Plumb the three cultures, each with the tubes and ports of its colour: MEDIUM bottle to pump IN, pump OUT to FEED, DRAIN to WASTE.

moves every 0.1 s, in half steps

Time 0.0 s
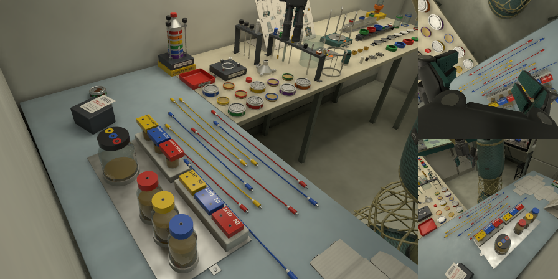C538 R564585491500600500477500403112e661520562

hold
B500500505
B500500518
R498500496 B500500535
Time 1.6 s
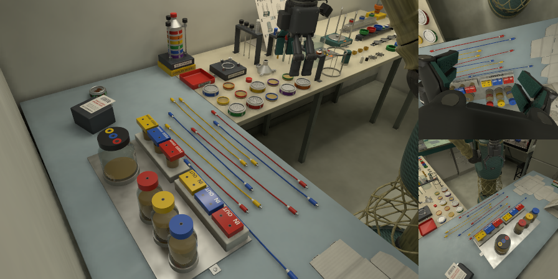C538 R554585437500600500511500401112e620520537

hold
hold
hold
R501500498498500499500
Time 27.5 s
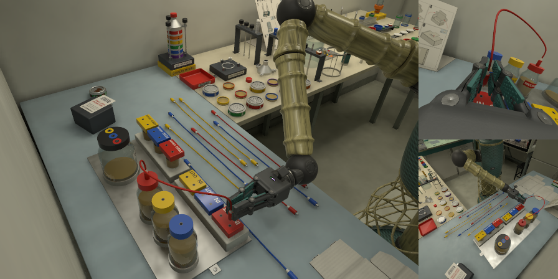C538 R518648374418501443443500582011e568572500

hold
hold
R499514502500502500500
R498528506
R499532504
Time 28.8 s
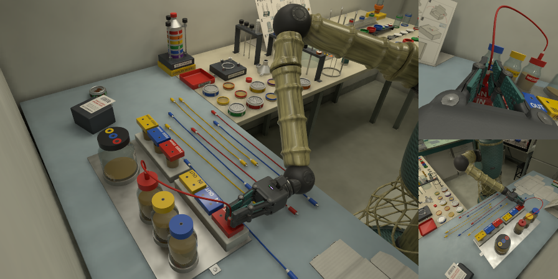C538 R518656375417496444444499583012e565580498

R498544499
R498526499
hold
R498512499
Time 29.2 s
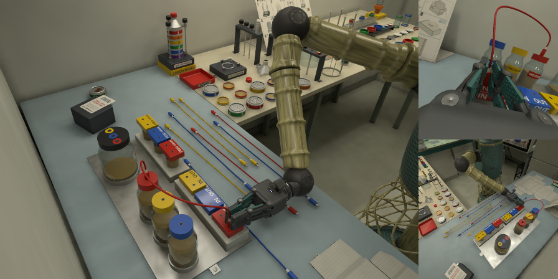C538 R518659375417498444444500583011e564582498

R498500499
R499492497
R501486498
R501486498
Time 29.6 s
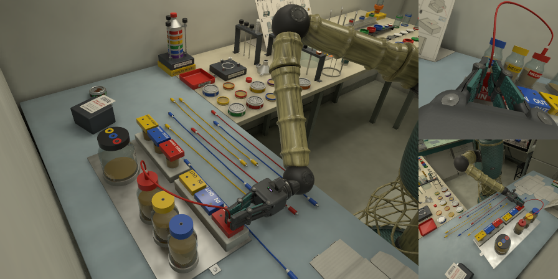C538 R518659375417502444444500583011e565580499

hold
hold
hold
hold
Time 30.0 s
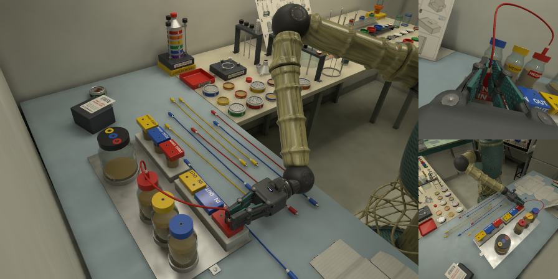C538 R518659375417502444444500583011e565579499

R500492500499500502510
R500498500499500502509
R502502501
R504512501
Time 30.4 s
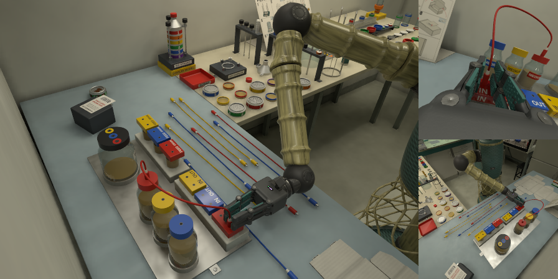C538 R518658375417502444444499583020e565579499

R509504505
R517496511503502499500
R530490518507504498500e510470502
R540484524515506499500
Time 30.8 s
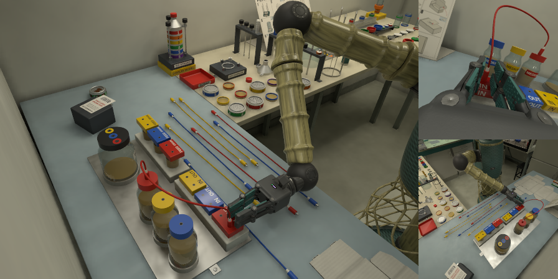C538 R521658377417503445445498583021e566576500

R543476527525510501500
R540472529535516499521
R532470523545520496500
R524468520553522495500e560380433
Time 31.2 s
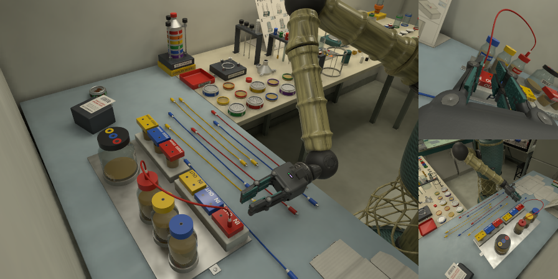C538 R529652383412516456453477586037e573559495

R517468524555522491500e573378428
R509466527554522489500
R500468532555522485500
R494470538554522482500
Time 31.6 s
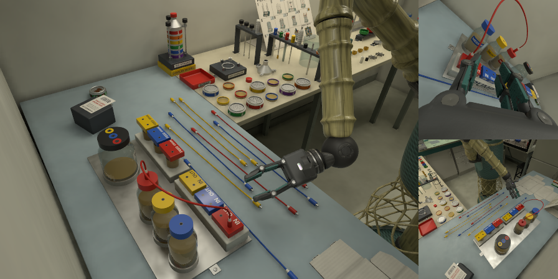C538 R531645389409535480463447576042e589535481

R488472542554520478500
R479476548553520473500
R471480553550518470500
R465484557547516467500
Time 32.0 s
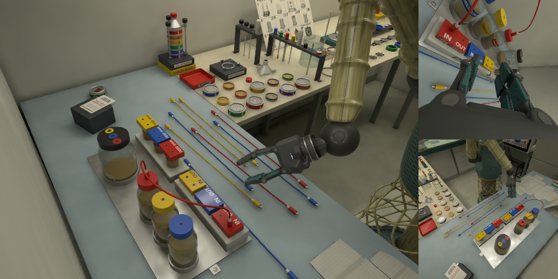C538 R527640400416553510461428557042e603522473

R459486561543512461500
R453488565538508457500e485508528
R448494568533500455500
R445500571527492453500
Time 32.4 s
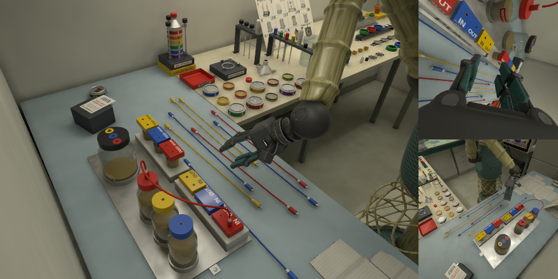C538 R517637414436570531441429538042e601523478

R445502569519482452500
R446504567512474453500
R449510564507464455500
R452514558501458460500
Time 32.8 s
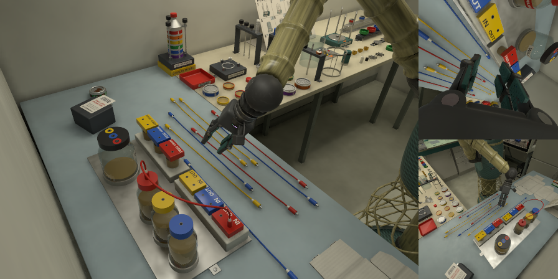C538 R507638426456584531417449521042e592533498

R456516552497454464500
R461518545495452470500
R465522540492448476500
R469526535491446479500
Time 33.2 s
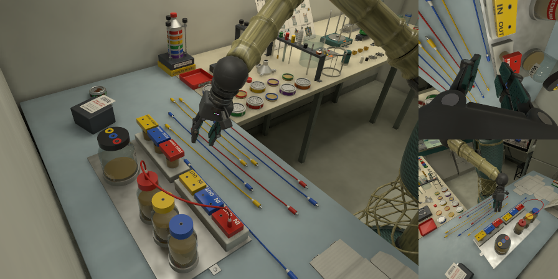C538 R497643438473595513404474485042e585546518

R473530530489446483500
R476534527488448487500
R481538522488454491500
R485540518490460494500
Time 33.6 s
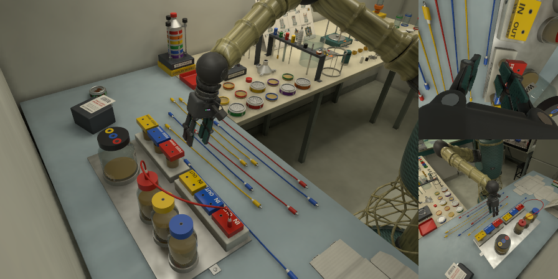C538 R492650444481598496414482452042e581561532

R489538511493472497500
R493534508494482498500
R497524503496490499500
R499516502498494499500
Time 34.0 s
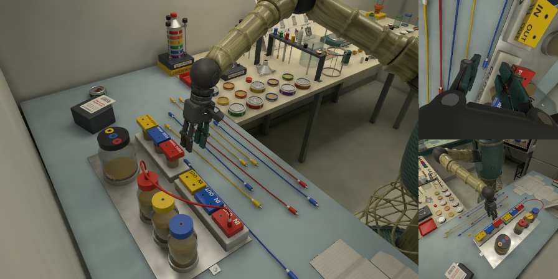C538 R490658446485598489422481440042e579569536

R500508500
hold
hold
hold
hold
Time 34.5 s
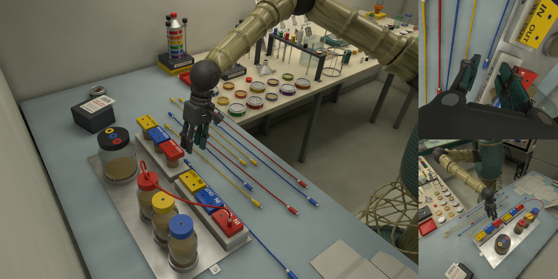C538 R490659446485598488423481439042e579570537

R499512497503502499479
R496530494503504497500
R493550491505508493500
R492564493505508493500
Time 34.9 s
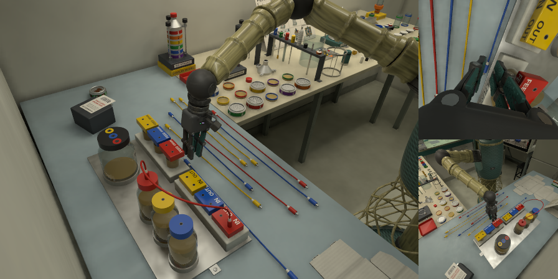C538 R489667445488599491420485442021e577572533

R494562493504506495500
R496548494
R497528497502502501500
R500514500503500499500
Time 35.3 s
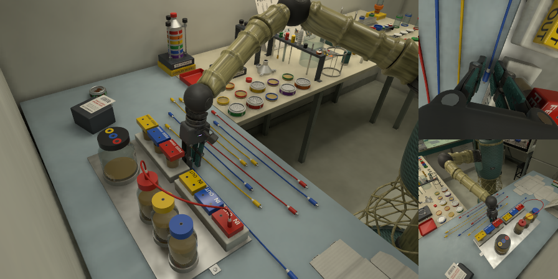C538 R488675445489599493418488444020e573577529

R504510501505500493500
R505506504509500488500
R507500503510500485500
R507496503510500487500
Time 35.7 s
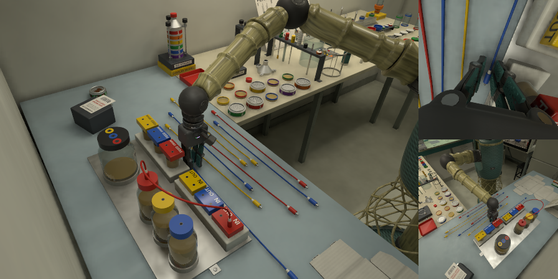C538 R489677445497600498418497443021e571578525

R504500501507500492500
R500506500503500497500
R500508500
R500508500500500500479
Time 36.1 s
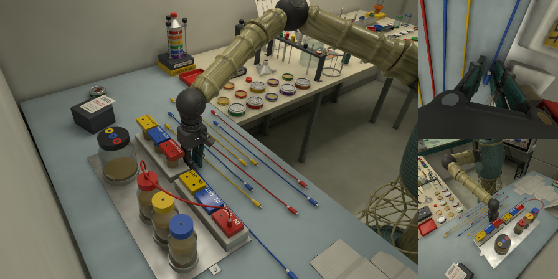C538 R489678445501600502418502443021e570579523

hold
hold
hold
hold
hold
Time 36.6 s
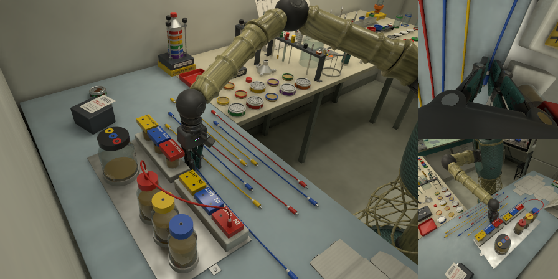C538 R489678445501600502418502443011e570579523

R503492499500502500500
R503484497502506501500
R507472494503514503500
R510464491505524504500e510460485
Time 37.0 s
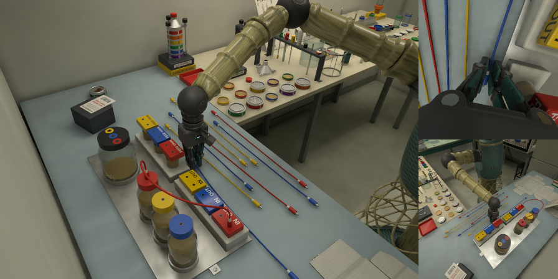C538 R490674445500600503414501450011e571576523

R513460490508536507500
R513460488511546511500
R516466487511552515500
R516472487511552517500
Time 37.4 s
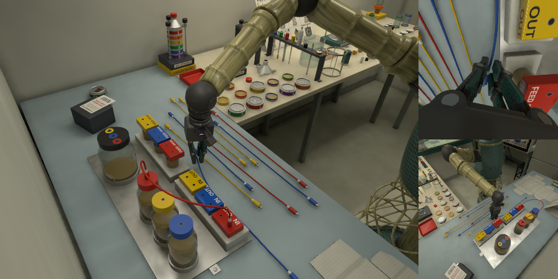C538 R493667443494599510403496477011e574565517

R519474484511552521500
R519474484510552523500
R522472481511550528500
R526474478509548531500
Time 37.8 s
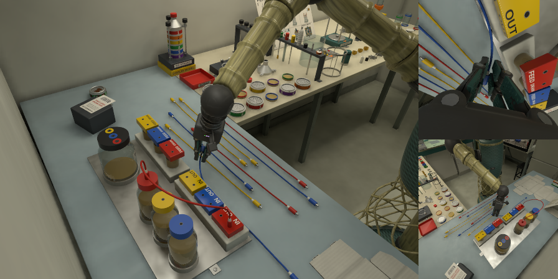C538 R497662439483596523403479514011e579552507

R527472474508546535500
R528472472506542539500
R531470469505538543500e546430410
R533470464503532546500e551432402
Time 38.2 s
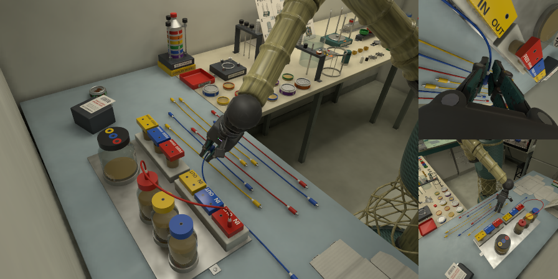C538 R504655433462585537426448543011e587538490

R533466459498524551500e555438408
R533468455492516553500e557444415
R531468454486506553500
R528470451479498550500
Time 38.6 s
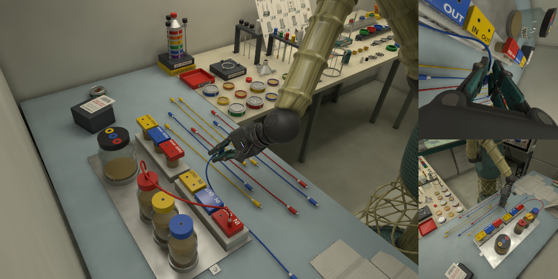C538 R510649424439570537452430552011e599525472

R524472449471492547500
R520474450466486543500
R514478452461480539500e504492527
R511482455457478533500
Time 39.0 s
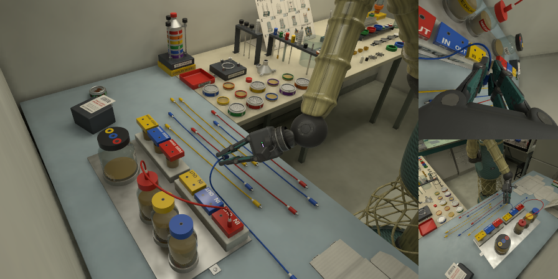C538 R514642412414550511470433568011e605520469

R505486459454476529500
R501490460453474527500
R496492460451474522500
R492496465450474519500
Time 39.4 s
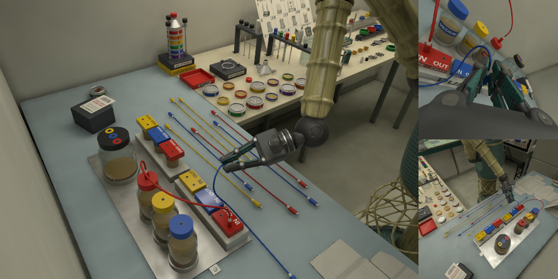C538 R515640403408533480466454582011e595528486

R488500470449474516500
R486504471447472514500
R480508473449472510500e436614598
R478512479452474507500
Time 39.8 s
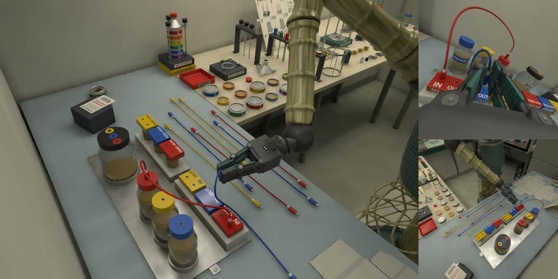C538 R512641396412513454452483586011e581549507

R478516481460480504500
R476522484469484503500
R475524486481490504500
R480524490491496501500
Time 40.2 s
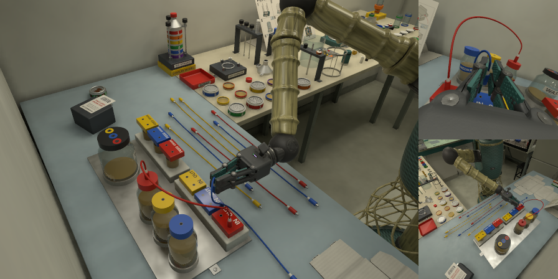C538 R508646392417501444444499583011e573568517

R485516494
R493510497
R496504499500500500500
hold
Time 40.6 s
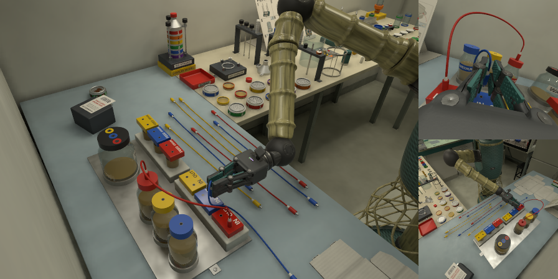C538 R506648391417501444444500583011e571571516

hold
hold
hold
R499516504499500504500
R500532506498500506500e488528498
